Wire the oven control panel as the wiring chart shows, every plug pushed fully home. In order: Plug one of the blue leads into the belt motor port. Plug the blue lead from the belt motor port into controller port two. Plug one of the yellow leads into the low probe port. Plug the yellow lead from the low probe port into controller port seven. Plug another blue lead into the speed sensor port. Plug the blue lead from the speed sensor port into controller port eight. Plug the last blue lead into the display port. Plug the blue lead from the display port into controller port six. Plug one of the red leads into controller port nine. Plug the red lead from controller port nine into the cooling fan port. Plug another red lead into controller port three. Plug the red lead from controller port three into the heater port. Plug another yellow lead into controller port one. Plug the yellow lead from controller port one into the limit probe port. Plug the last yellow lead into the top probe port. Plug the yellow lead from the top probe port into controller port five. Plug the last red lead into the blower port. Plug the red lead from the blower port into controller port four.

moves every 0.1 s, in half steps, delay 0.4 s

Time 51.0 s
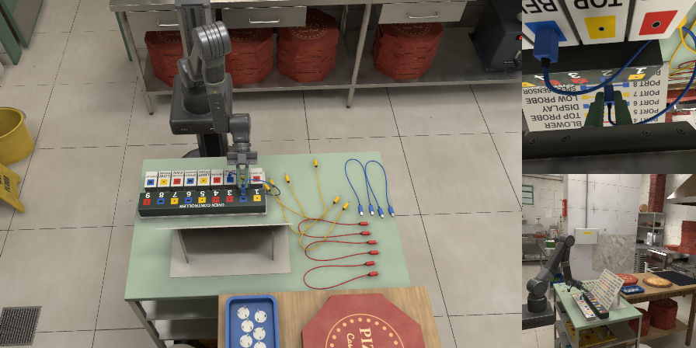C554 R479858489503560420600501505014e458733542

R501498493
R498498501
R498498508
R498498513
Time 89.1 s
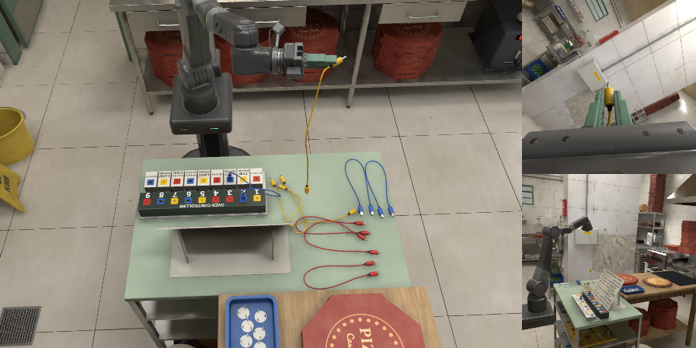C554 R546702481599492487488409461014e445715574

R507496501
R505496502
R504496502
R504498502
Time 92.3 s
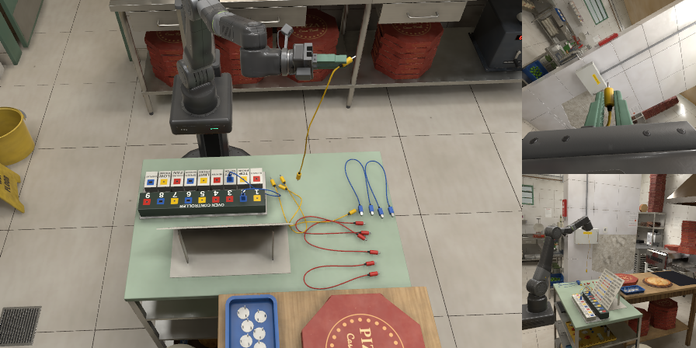C554 R551701480599490489487408463014e449717570

R462496542507486501500
R451494548510480497500
R439494555513474495500
R430492563512472493500
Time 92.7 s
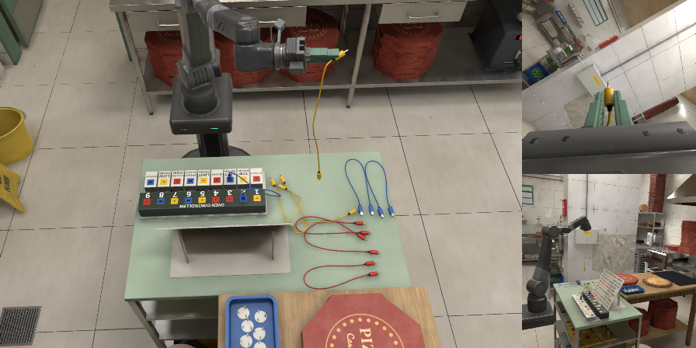C554 R546700487599490490487409461014e445715575

R421492563511472491500
R414492563513474490500
R407494559510478490500
R403496557509482488500
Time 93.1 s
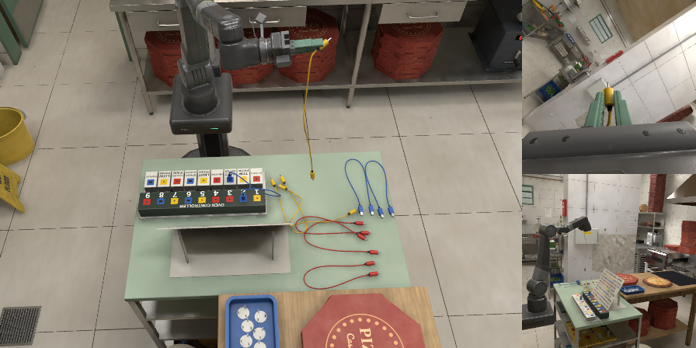C554 R533699499599487507492413451014e438712582

R398498551507488489500
R394498544505496488500
R392498536505502488500
R391500527503508489500
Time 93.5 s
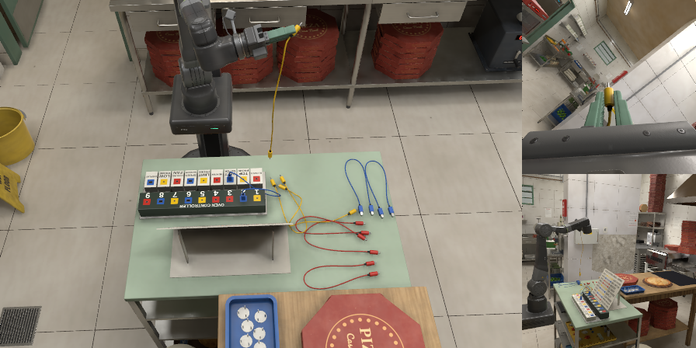C554 R517699510596479519493417444014e434711588

R390502516501514490500
R389502510499518489500
R389504503500524491500
R390506493501528493500
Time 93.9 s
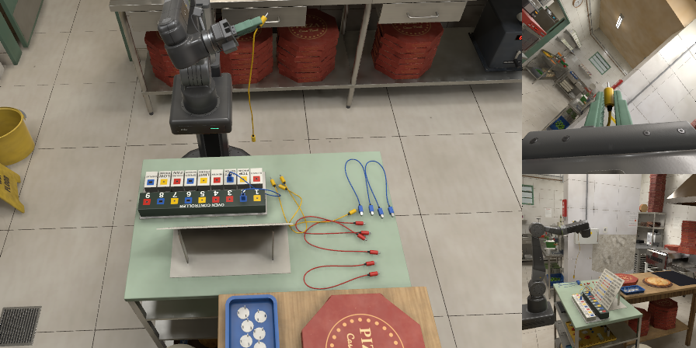C554 R494698519594470519487421441014e430710600

R391506486501532493500
R390506477502534495500
R393508469502536496500
R396510458502536496500
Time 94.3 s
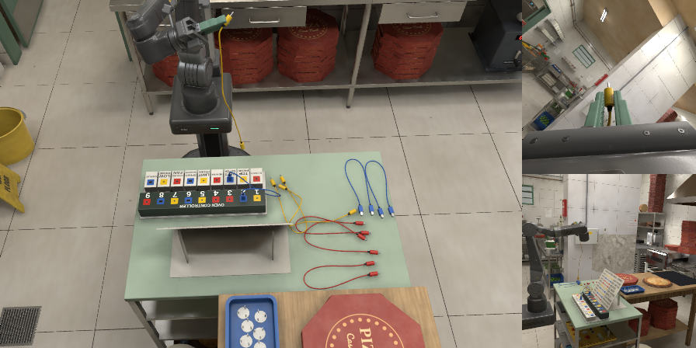C554 R470699521593464504473422444014e431710610

R400512449505534497500
R405514441506532499500
R411518433509528500500
R417522427511526499500
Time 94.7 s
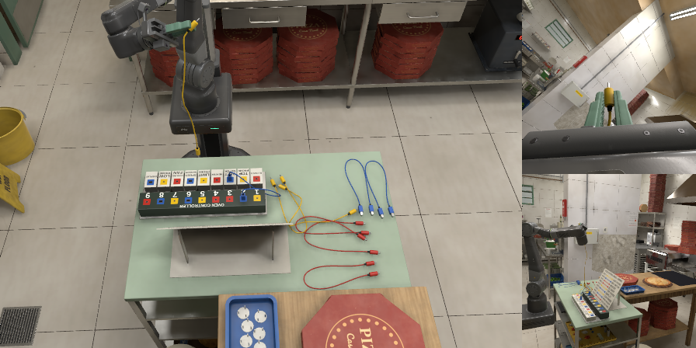C554 R447701516590461481457424452014e434711612

R424528419512522500500
R434530416513518502500
R443534411514514504500
R452534408515514506500
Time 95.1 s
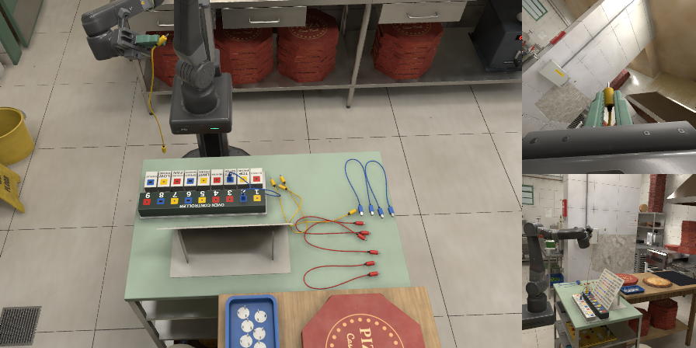C554 R427704504583462460447426458014e431710605

R463536402515514510500
R472538398512516514500
R480538396511518515500
R486538398511518515500
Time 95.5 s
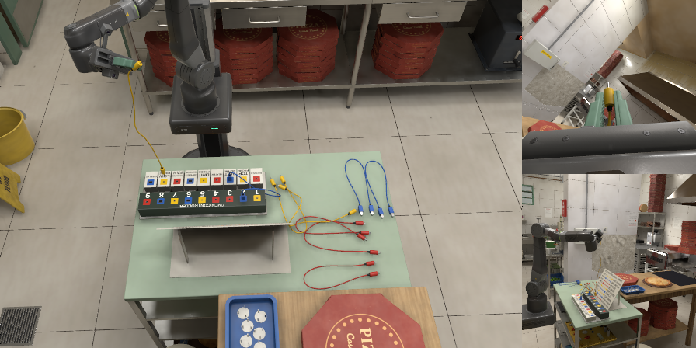C554 R413711485579468447443429458014e422711594

R492538401510520517500
R497538405509522520500
R502534409507524521500
R505532415505524520500
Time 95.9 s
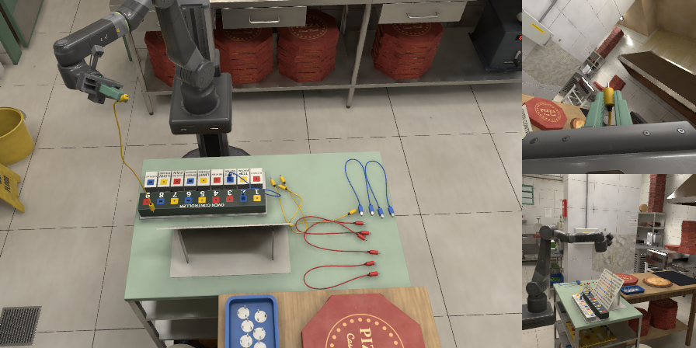C554 R407720463574481436445428458014e414714581

R504528422502522520500
R506522430501518518500
R506518441499516514500
R506516450498512513500
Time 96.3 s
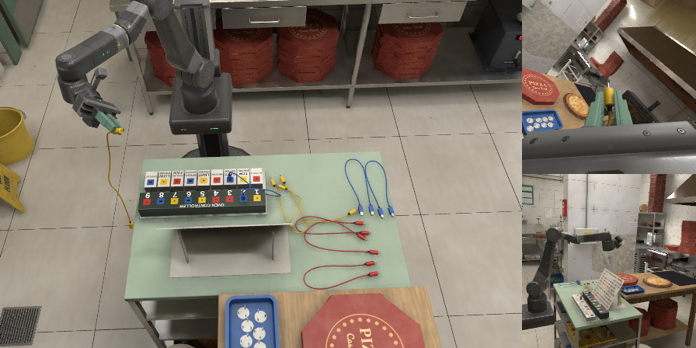C554 R405729440564496423450422462014e412717569

R506510462
R507506471499502503500
R504504475
R507500475
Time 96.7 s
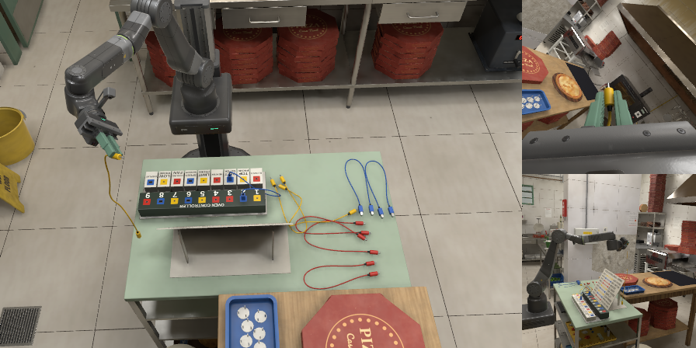C554 R406733428556502417454417467014e412719563

R506498485
hold
hold
hold
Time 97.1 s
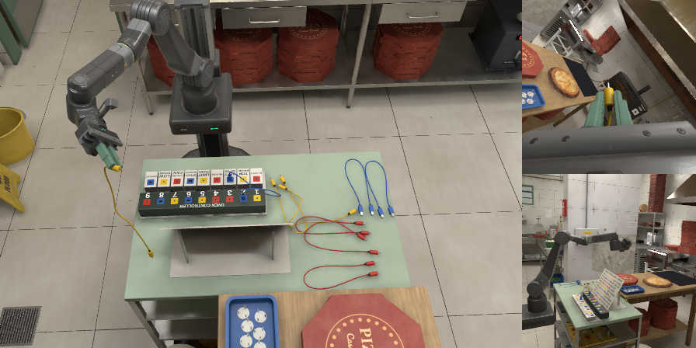C554 R406735421554504416456416468014e412722558

hold
R504500502
hold
hold
